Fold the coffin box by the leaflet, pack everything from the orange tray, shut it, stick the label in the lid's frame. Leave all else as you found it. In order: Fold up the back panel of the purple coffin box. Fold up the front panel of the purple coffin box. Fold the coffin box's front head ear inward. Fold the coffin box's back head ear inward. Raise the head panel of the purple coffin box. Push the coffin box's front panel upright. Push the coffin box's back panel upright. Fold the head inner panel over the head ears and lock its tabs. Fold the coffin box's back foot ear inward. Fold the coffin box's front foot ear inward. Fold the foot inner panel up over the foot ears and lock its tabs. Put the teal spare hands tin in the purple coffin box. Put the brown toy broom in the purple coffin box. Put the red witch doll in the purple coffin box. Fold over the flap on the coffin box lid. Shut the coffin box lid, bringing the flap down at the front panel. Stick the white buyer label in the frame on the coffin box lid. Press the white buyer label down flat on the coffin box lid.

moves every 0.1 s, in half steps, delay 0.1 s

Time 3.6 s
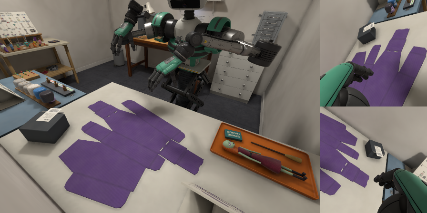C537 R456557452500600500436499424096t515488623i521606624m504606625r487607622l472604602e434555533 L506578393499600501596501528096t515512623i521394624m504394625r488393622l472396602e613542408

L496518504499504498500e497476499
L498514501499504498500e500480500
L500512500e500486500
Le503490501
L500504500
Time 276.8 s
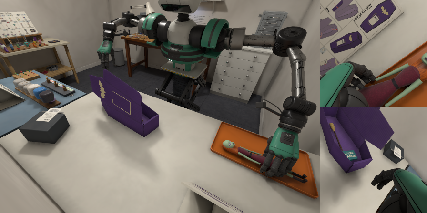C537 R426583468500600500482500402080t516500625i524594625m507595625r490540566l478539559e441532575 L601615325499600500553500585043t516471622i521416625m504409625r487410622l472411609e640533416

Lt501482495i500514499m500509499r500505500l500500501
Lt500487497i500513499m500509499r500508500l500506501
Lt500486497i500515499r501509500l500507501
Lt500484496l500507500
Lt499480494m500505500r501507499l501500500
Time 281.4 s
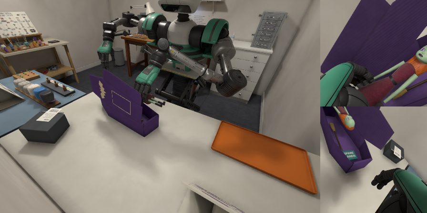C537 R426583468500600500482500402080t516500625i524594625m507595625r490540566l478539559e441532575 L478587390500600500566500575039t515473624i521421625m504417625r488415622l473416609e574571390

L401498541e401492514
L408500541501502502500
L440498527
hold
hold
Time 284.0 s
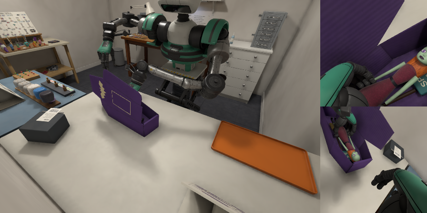C537 R426583468500600500482500402080t516500625i524594625m507595625r490540566l478539559e441532575 L463612396500600500567500574057t515484624i521414626m504410625r487408622l473410609e562579396

Lt500508500i500501500m500501500r500502500l500504500
Lm500502500r500504500
Lt500502500r500504500
Lr500504500
Lr500504500
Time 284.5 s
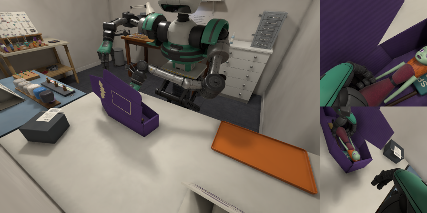C537 R426583468500600500482500402080t516500625i524594625m507595625r490540566l478539559e441532575 L463612396500600500567500574061t515489624i521415626m504411625r487412622l473414609e562579396

hold
Lm500502500
Lm500503500
Lm500504500r500501500
Lm500504500
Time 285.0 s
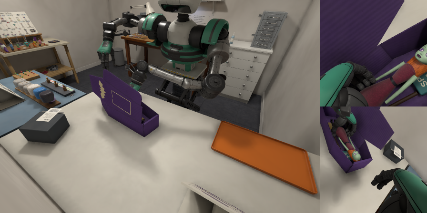C537 R426583468500600500482500402080t516500625i524594625m507595625r490540566l478539559e441532575 L463612396500600500567500574060t515489624i521415626m504414625r487415622l473414609e562579396

L500486500
L500464500r500501500
L500436500
L500412500i500501500
L510402510i500502500
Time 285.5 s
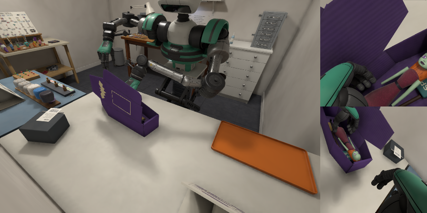C537 R426583468500600500482500402080t516500625i524594625m507595625r490540566l478539559e441532575 L463599396499600500567500574058t515489624i521416626m504417625r488416622l473414609e560576395

L526406528e490466487
L551422532501500502500
L572438516506498505500
L589458489513498510500
L596476461516500515500
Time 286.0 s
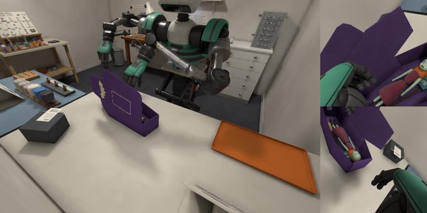C537 R426583468500600500482500402080t516500625i524594625m507595625r490540566l478539559e441532575 L476583400495600504567500575057t515490624i521417626m504417625r488416622l473414609e568572391

L597488443519500518500
L598494437519500518500e652498507
L596494438519500518500e653484518
L596494438519500518500
L596492438520500520500
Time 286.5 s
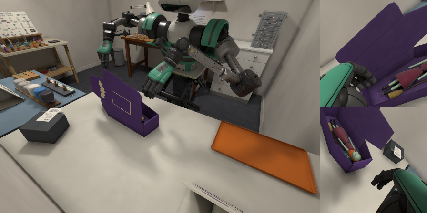C537 R426583468500600500482500402080t516500625i524594625m507595625r490540566l478539559e441532575 L499580386479596519567500574057t515490624i521417626m504417625r488416622l473414609e604570394

L596494438520500520500
L574494452514500515500
L539496476506500508500
hold
hold
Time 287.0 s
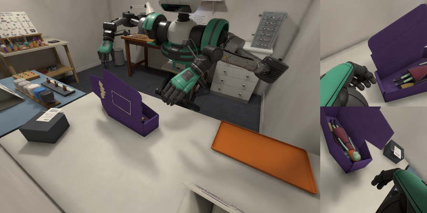C537 R426583468500600500482500402080t516500625i524594625m507595625r490540566l478539559e441532575 L513579378468591528567501574057t515490624i521417626m504417625r488416622l473414609e625559402

hold
hold
hold
Lt500502500i500497499m500499500
Lt500512500i500485497m500492499r500497500
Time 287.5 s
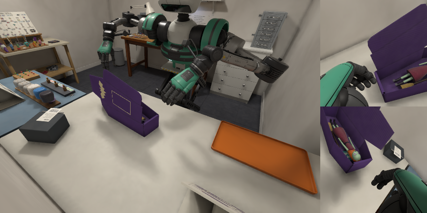C537 R426583468500600500482500402080t516500625i524594625m507595625r490540566l478539559e441532575 L513579378468591528567500574058t515490624i521417625m504417625r488416622l473414609e625559402

Lt500529495i500471492m500479496r500486498l499492498
Lt500540486i500463486m500463488r500472494l498480492
Lt500533484i500467484m500464486r500462486l498471484
Lt499519487l499474482
Lt500508492m500487492l499483486
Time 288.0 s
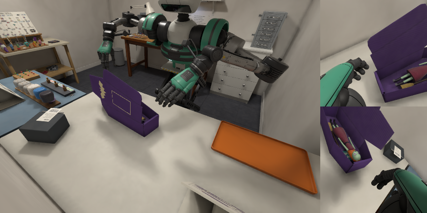C537 R426583468500600500482500402080t516500625i524594625m507595625r490540566l478539559e441532575 L513579378469591528567500574096t515533610i521372609m504375612r487378611l471386595e625559402

Lr500491494l499491491
Ll499494493
Rt504502501i500503500 Lr500496497
Rt531521500i501512497m500509500r500499505l501500501
Rt554547487i502531487m499526498r498509534l500501516
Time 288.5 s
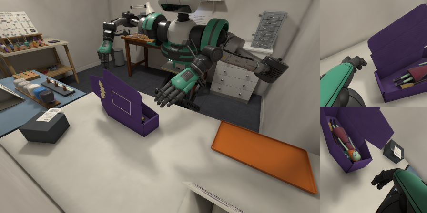C537 R426583468500600500482500402079t524504626i524598625m507596625r490540567l478539560e441532575 L513579378469591528567500574096t515536607i521370607m504369608r487369605l469375583e625559402

Rt552571468i502539478m498541490r494551554l492522541
Rt519580454i502531481m498543482r493595532l481563537
Rt488563460m499532480r494595498l480580510
Ri501509491m499515488r498559477l486558489
Rt490511493i500506494m500508492l496527483
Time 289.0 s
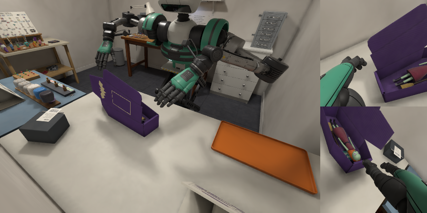C537 R426583468500600500482500402030t562600577i527639602m505650606r483640603l459614594e441532575 L513579378469591528567500574096t515536607i521370607m504369608r487369604l469375583e625559402

Rt494504498r500505494l501509491
R502492479498502501500 L498502497501500502500t500495505i500505505m500505505r500505504l501504505
R505478439498506501500i500501499 L496510491506500505500
R516466408496510501500i500501498 L492518486509500508500i500506505m500505505r500505504l501504505
R533462401496512501500 L490520483509502508500t500497502i500504503m500504503r500504504l501503503
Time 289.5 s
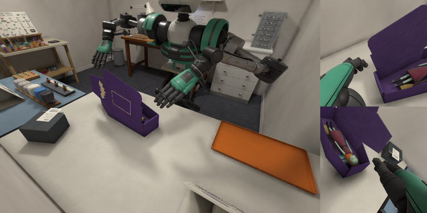C537 R427580458500600499478499402030t556604575i527644597m505653602r482645597l460622585e432536566 L512581376466589531567500574096t515532611i521375612m504374613r487374608l470379588e625560402

R552462406494512502500 L488518484509502508500t500498502m500503502l501502502
R566464414494510502500i500501498 L489518486509502508500t500499501i500502501m500501501
R574466422494510502500 L489518486509502508500t500496502i500505502m500503501
R579466429495510504500e465524379 L490518487507502510500t500501499i500501500m500501500
R587466436497510502500i501502497 L489518486507502510500t500498501i500502501m500502501
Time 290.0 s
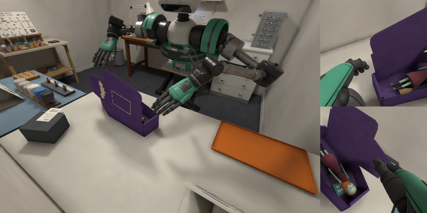C537 R445570435497600494468493406029t556604575i526641600m505653602r482645597l460622585e420546539 L509586373460583539569500572096t515529613i521380614m504378615r487377611l471381590e623565402

R591466442497510502500 L489520486509502508500t500492504i500504502m500503501
R599466452496510501500 L489518486509502508500t500485508i500508504m500505502
R600466460494510502500 L489518486509502508500t500502499i500497499m500498500
R603464471494510502500 L490518487509500508500m500497499
R603464481495512504500e526470381 L490520487509500508500
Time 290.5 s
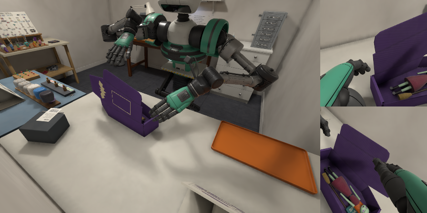C537 R469561424495599490459489409029t556604575i527641600m505653602r482645597l460622585e419546507 L506590369455576546570499571096t515527615i521379614m504378615r487377611l471381590e620571403

R594468480498512504500e535452389 L489520486507502510500m500499499
R580478470499512506500e541432405 L489518486507502510500
R559492446502512509500e545426417 L489518486509502508500
R539506419506512511500e553430421 L489518486509502508500
R526514398507510512500e559440426 L488518487509502508500
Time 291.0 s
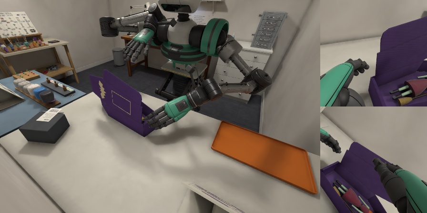C537 R485558411487599493450487414029t556604575i527641600m505653602r482645597l460622585e430531482 L503595366450569552572500570096t515528613i521378614m504378615r487377611l471381590e615576403

R520518390507510512500e567462425 L489518486509502508500
R519516388507508512500 L489516486507502510500
R519520388507508512500 L489520486507502510500
R519520388506510511500 L489518486509500508500
R519520388504510512500 L489518486509500508500
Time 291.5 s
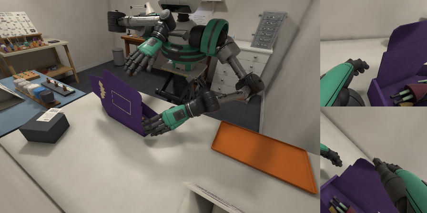C537 R489562386477597500445487417029t556604575i527641600m505653602r482645597l460622585e450525464 L500599362446562557573500569096t515528613i521378614m504378615r487377611l471381590e610582404

R514516412503506510500 L490514490506500505500
R508510454502502506500 L495508494502502503500
R499502488
hold
hold
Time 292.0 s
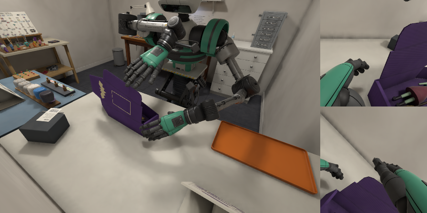C537 R491564375472596503443486419029t556604575i527641600m505653602r482645597l460622585e461526457 L499601361445559559573500568096t515528613i521378614m504378615r487377611l471381590e607584404

L474522522
L450544540e482518506
L443548547
L459530533
L480514520
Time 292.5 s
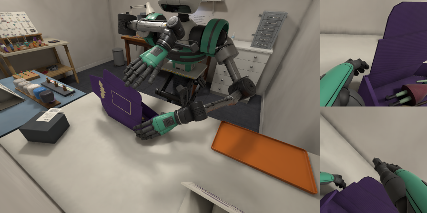C537 R491565375473596503443486419029t556604575i527641600m505653602r482645597l460622585e460527457 L489609369445559559573500568096t515529613i521378614m504377615r487377611l471381590e603587405

L493504508
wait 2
R500500500
Li500506504m500505504r500506504l501504504
Li500512508m500511508r500512508l501509508
Li500513508m500512508r500513508l500510509
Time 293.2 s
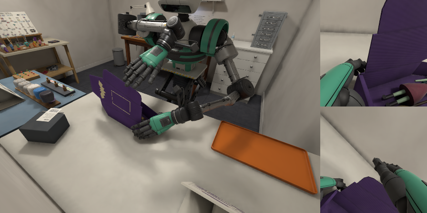C537 R491565375473596503443486419029t556604575i527641600m505653602r482645597l460622585e460527457 L489609369445559559573500568096t515529613i521383617m504382618r487382615l472384594e603588405

Li500512507m500513507r500512507l500511509
Li500512505m500513504r500512503l500510507
Li500512503m500512502r500512502l501510506
Li500499499m500511500r500512500l500509505
Lm500512500r500513500l500508504
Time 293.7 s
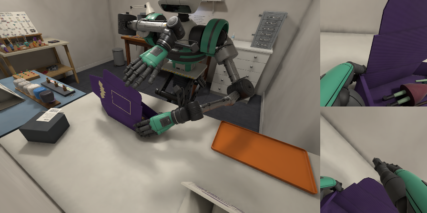C537 R491565375473596503443486419029t556604575i527641600m505653602r482645597l460622585e460527457 L489609369445559559573500568096t515529613i521399625m504401625r488402622l472400605e603588405

Lt500499500i500503501m500499500r500505500
Lt500491505i500511503m500501501r500501500
Lt500482509i500516504m500502501
Lt501477510i500514502m500507500r500503500
Lt502482508m500507500r500504501
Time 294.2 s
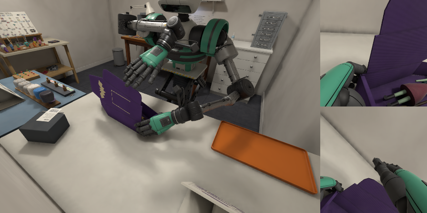C537 R491565375473596503443486419029t556604575i527641600m505653602r482645597l460622585e460527457 L489609369445559559573500568096t514523616i521402626m504402626r487405621l472405607e603588405

Lt502486506i499513502m500507500r500505501
Lt502492503i499511501m500503500r500501500
Li499512501r500501500
Lt501492502m500503500r500502500l500501500
L501500502t501491502i499513500m500505500r500503500l500502501
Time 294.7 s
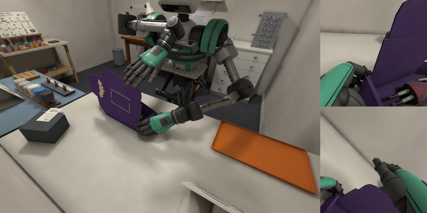C537 R491565375473596503443486419029t556604575i527641600m505653602r482645597l460622585e460527457 L489609369445559559573500568094t516515620i521406626m504407626r488409622l472406607e603588405

Lt500492502
Li499515500m500506500r500503500
R498502501 Lm500506500r500503500l500502501
R493516508
R487530512502498499500e479510508
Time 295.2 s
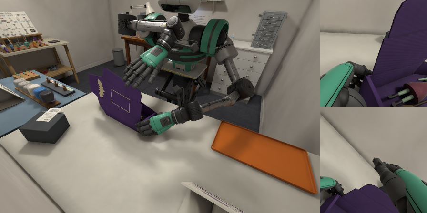C537 R491565375473596503443486419029t556604575i527641600m505653602r482645597l460622585e460527457 L489609369445559559573501568091t516513621i521407626m504408626r487410622l472408608e603588405

R482540516503496498500e473514510 Lt498494501r500503500
R483538518503496498500e472512513
R495532524
R510524530498502501500
R522518536495506504500
